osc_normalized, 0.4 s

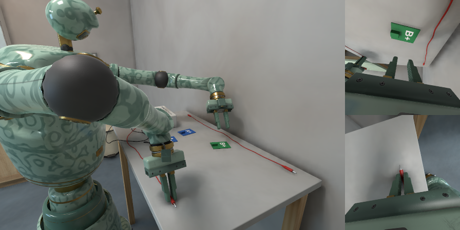R 460 -219 15, 16 -31 -94, -88 -47 0, 9. L 670 109 94, 9 -66 -75, 99 13 1, 28. Base. Camera 502 -640 400, -6 95 -32, 100 6 -3

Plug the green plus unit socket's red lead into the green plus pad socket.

[0.052, 0.097, 0.174, 0.003, 0.001, 0.108, 0.99, 0.000, 0.000, 0.000, 0.000, 0.000, 0.000, 0.50, 0.000, 0.000, 0.000]
